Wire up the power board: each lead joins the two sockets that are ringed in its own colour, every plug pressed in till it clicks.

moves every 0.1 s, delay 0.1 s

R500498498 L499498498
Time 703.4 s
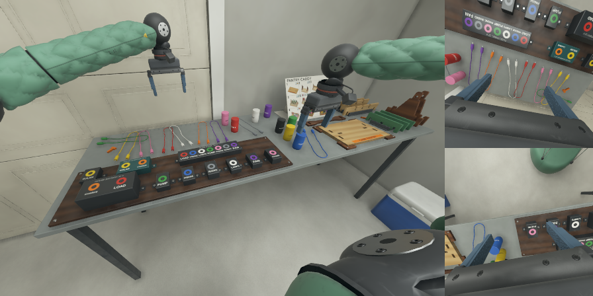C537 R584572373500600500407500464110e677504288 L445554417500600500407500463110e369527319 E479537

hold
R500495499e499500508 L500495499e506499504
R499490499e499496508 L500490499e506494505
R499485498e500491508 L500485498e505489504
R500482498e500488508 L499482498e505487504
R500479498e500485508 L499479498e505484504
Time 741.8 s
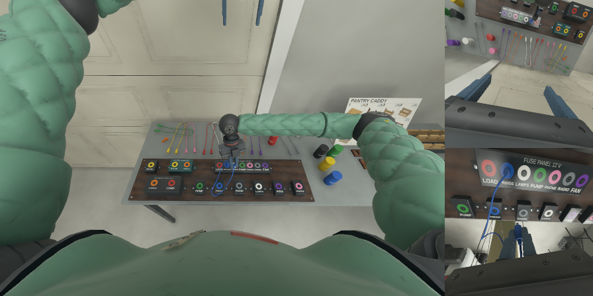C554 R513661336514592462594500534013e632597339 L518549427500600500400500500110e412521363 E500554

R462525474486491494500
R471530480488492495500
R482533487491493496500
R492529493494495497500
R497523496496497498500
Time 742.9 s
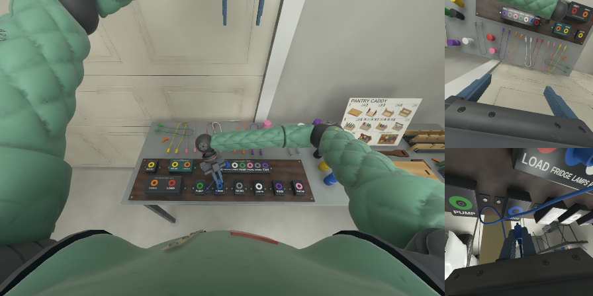C554 R498681326530578445587500549013e604614345 L519549426500600500400500500110e412521363 E500554

R500507498501500500500
R500512498502500501500
R500514498e498503499
R500513499
R500509499501500500500
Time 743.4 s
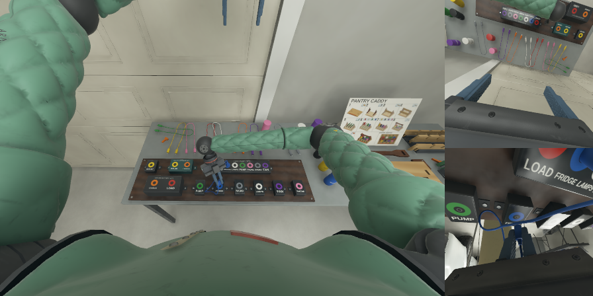C554 R498686325530579446587500549013e604616344 L519549426500600500400500500110e412521363 E500554

R500506499
R500506499
R499504499
R500503498
hold
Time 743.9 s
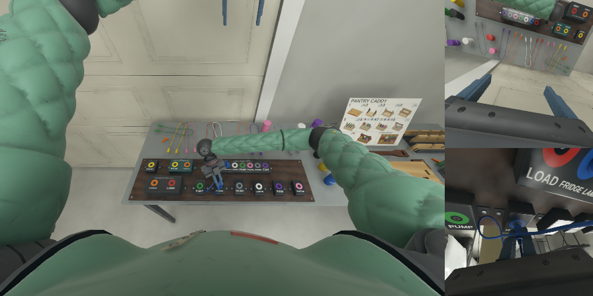C554 R498689326530579447587500549013e604617344 L519549426500600500400500500110e412521363 E500554

hold
R500504498
R500507498
R500508498
R500508498
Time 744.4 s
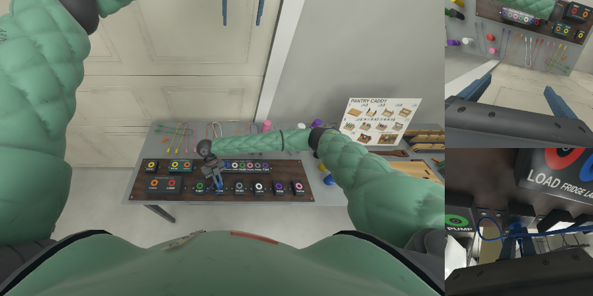C554 R498691326530579447587500549013e603617344 L519549427500600500400500500110e412521363 E500554

hold
hold
hold
R500502498
R501498498
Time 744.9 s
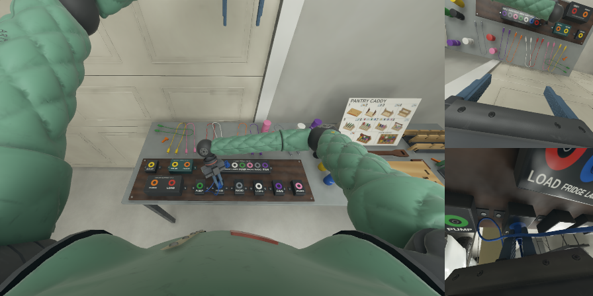C554 R498691326530579447587500549013e603617344 L519549427500600500400500500110e412521364 E500554

R500497498
hold
R500496498
hold
R500498498500500500500
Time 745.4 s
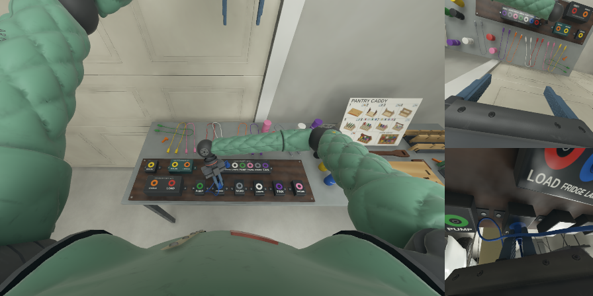C554 R498690325529580447587500549013e604617343 L519549426500600500400500500110e412521363 E500554

hold
hold
hold
R500499499500500500500
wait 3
R500499499500500500514
hold
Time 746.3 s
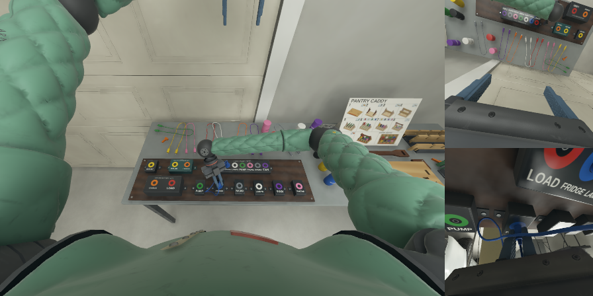C554 R498690326529580448587500549013e604617343 L519549426500600500400500500110e412521363 E500554

hold
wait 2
R499496499500501500500
R499492500501504500500
R498488502502508501500
R497484504504511502500
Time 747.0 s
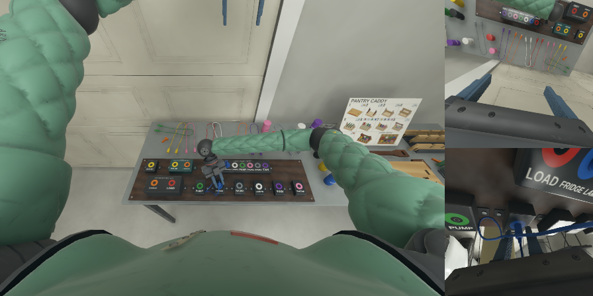C554 R498689326528580447588500547027e605617343 L519549426500600500400500500110e412521363 E500554

R497482505505515502500
R496480506506517502500
R496480507507517502500
R495480507507517501500
R496482508507518501500
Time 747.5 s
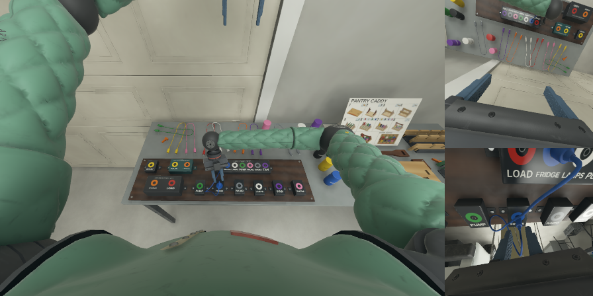C554 R496679330510587451598500519027e615614341 L519549426500600500400500500110e412521363 E500554

R496484509507518501500
R497486510507518500500
R497486510506517499500
R497487511507518499500
R497488512507518499500e508494499
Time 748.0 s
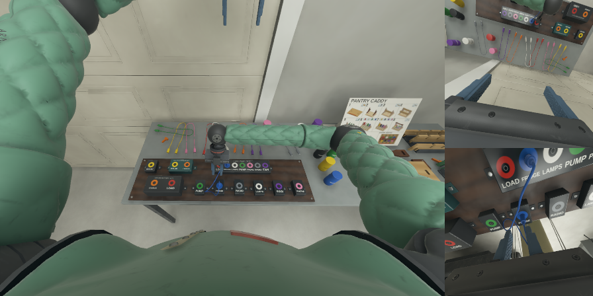C554 R494672335496592460599500490027e620612339 L519549427500600500400500500110e412521363 E500554

R497489512507518498500e505494501
R497489512507517498500e503495501
R497490511506517497500
R497489512506518497500
R496489512506518497500
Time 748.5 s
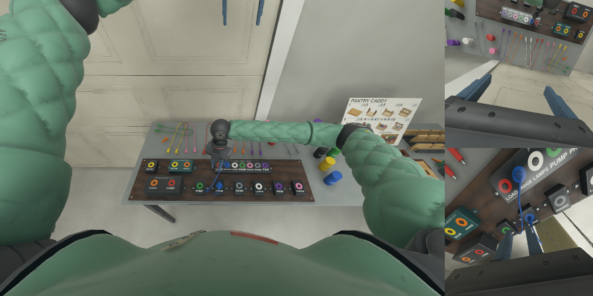C554 R493666342489596476590500456027e624609338 L519549427500600500400500500110e412521363 E500554

R496490513507518496500
R497492513506518495500
R497493513505517495500
R497494513505517495500
R496495514505517495500
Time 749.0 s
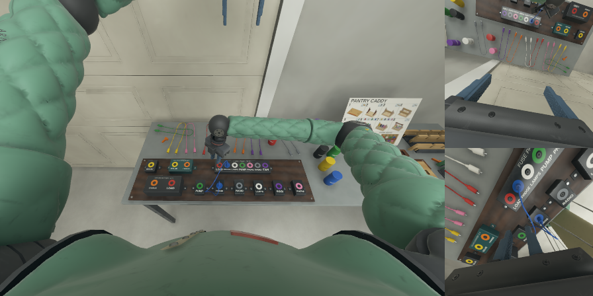C554 R492662349490599489571500430027e621608340 L519549427500600500400500500110e412521363 E500554

R496497514505518495500
R497498514504518494500
R497498514504517494500
R496498515504517494500
R497499511503513495500
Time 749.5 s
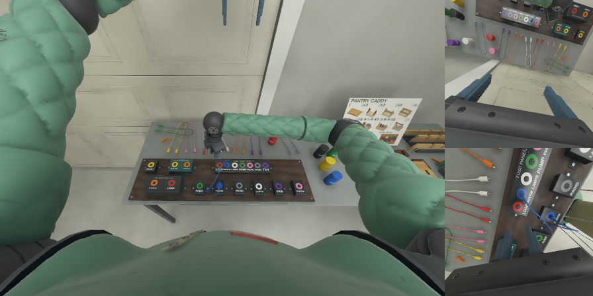C554 R491661357497600498548500412027e617608343 L519549426500600500400500500110e412521363 E500554

R498499504501506497500
hold
hold
hold
hold
hold
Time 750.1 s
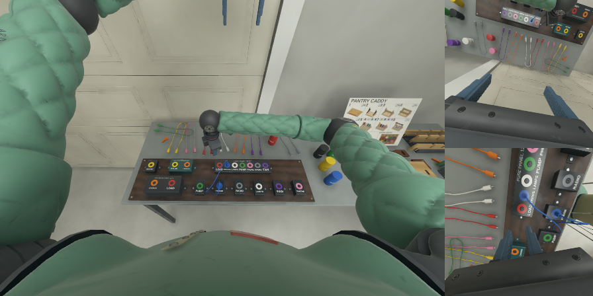C554 R490662360502600501537500407027e614608344 L519549426500600500400500500110e412521363 E500554

R500499499
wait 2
R499499499500501500500
R498499505501507498500
R497499511502514495500
R497499515502517493500
R496499515501518493500
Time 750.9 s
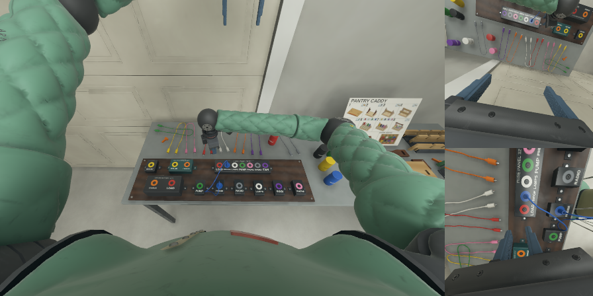C554 R490662364508600502521500402027e609609346 L519549426500600500400500500110e412521363 E500554

R496499515501518493500e480497509
R497499515501517493500e481488513
R497498515500517493500e481480517
R497498515500518493500e481476518
R497498515499518493500e480476517
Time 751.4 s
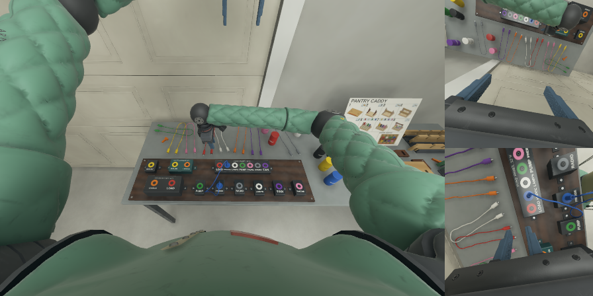C554 R488662372521598497489500401027e601602352 L519549426500600500400500500110e412521363 E500554

R497499515499518493500e480476516
R497501514498517493500e479479514
R497503513498517493500e479479513
R498504513498518494500e479483511
R498505512497518494500e481494506
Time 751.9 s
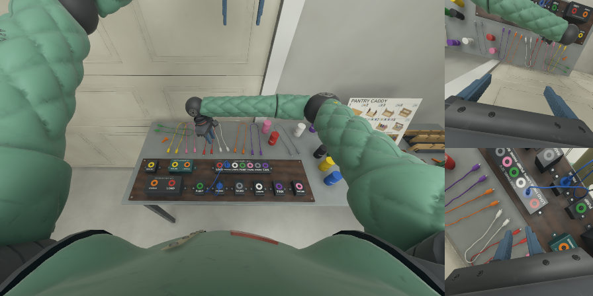C554 R487664380530594486457500410027e591590359 L519549426500600500400500500110e412521363 E500554

R498506511497517494500e480504503
R498508510496517494500e479501504
R499510511496518495500e480496505
R498509512496518495500e481500503
R498509511496517495500e481509500
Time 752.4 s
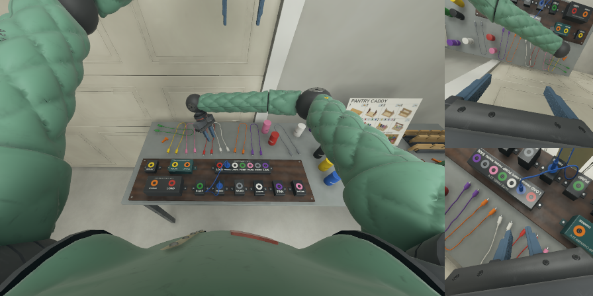C554 R486669387532589468431500428027e583589361 L519549426500600500400500500110e412521363 E500554

R498510510495517496500e483514498
R498510510495517496500
R499511510495518496500
R499511510494518497500
R499511510494517497500
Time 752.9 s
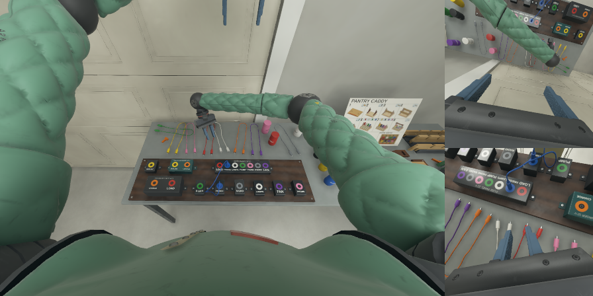C554 R485675393526583450411500454027e578596360 L519549426500600500400500500110e412521363 E500554

R499513508494517497500
R499515507494518498500
R500518505494518498500
R500519502494517499500
R500520500494516499500e485517494
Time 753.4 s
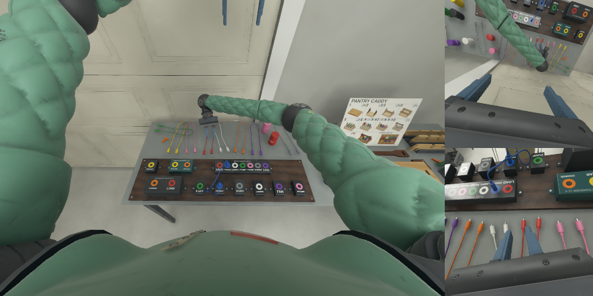C554 R484682397513576436402500481027e574603357 L519549426500600500400500500110e412521363 E500554

R500519499495514500500
R500514499497510500500
R501510499498507500500
R500503499499503500500
hold
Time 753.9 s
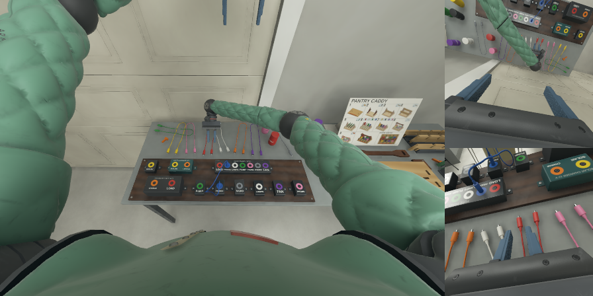C554 R484691397499571429400500501027e574609354 L519548426500600500400500500110e412521363 E500554

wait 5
R501498499
hold
hold
hold
R500504492
R500511485500501500500
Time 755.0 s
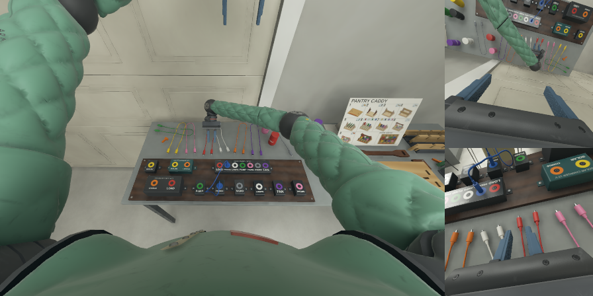C554 R484691397500571429400500501027e574610354 L519548426500600500400500500110e412521363 E500554

R500516480
R500516479500501500500
R500514483
R501513488
R500509493
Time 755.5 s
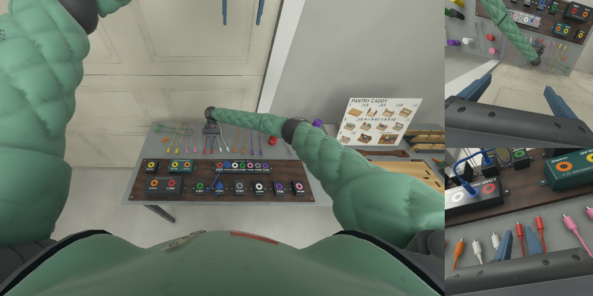C554 R484699388499571429400500502027e577616350 L519548426500600500400500500110e412521363 E500554

R500508495
R500504496
hold
hold
R501499499500500500473
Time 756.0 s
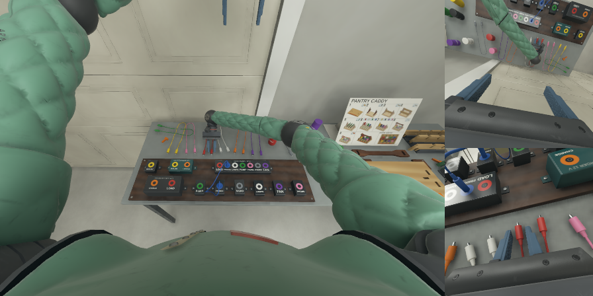C554 R484702387499571429400500502027e577617350 L519548426500600500400500500110e412521363 E500554

hold
hold
hold
hold
hold
R500497499502501500500
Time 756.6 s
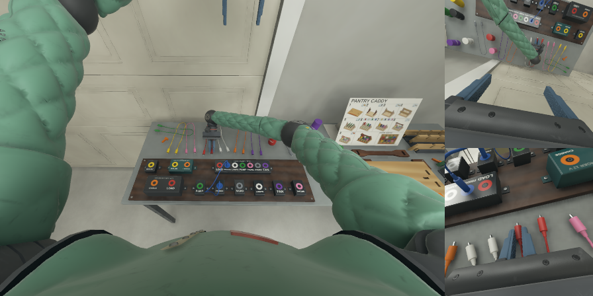C554 R484702387499570429400500502013e577617350 L519548426500600500400500500110e412521363 E500554

R500492499504503500500e501494503
R500484499507505500500
R500476499510507499500
R501471498513508499500
R501469496515510498500
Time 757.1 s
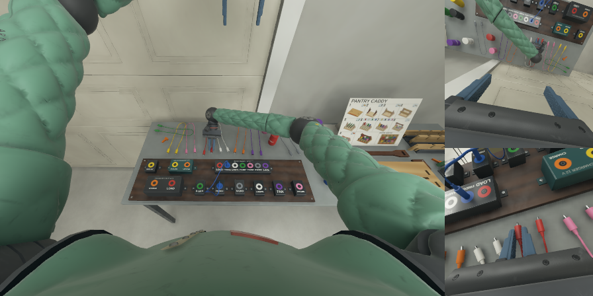C554 R484694386493580441401500512013e589612351 L519549426500600500400500500110e412521363 E500554

R502469495515510498500
R502470494515511497500
R503472493515511496500e522481502
R503472493516511496500e519479503
R503473492515510495500
